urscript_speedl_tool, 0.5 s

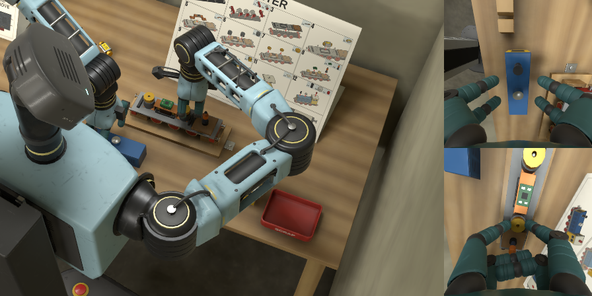R 10 1367 976, 0 100 0, 15 0 99, 19, tips 18 -18 132, 19 18 133, -19 -19 81, -19 12 105. L -181 1397 917, 0 100 0, 36 0 93, 54, tips 19 35 118, 19 -35 118, -19 -35 118, -19 35 118. Base. Camera 1459, 5 84 54, 100 -6 0

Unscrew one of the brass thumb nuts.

speedl(in_tool([0.018, 0.032, 0.000, 0.00, -0.01, -2.08]), a=5) # right
rq_move(247) # right
set_thumb([0.000, 0.000, 0.000]) # right
set_index([0.000, 0.000, 0.000]) # right
set_middle([0.000, 0.000, 0.000]) # right
set_ring([0.000, 0.000, 0.000]) # right
speedl(in_tool([0.000, 0.000, 0.000, 0.00, 0.00, 0.00]), a=5) # left
rq_move(132) # left
set_thumb([0.000, 0.000, 0.000]) # left
set_index([0.000, 0.000, 0.000]) # left
set_middle([0.000, 0.000, 0.000]) # left
set_ring([0.000, 0.000, 0.000]) # left
set_base([0.000, 0.000, 0.000])
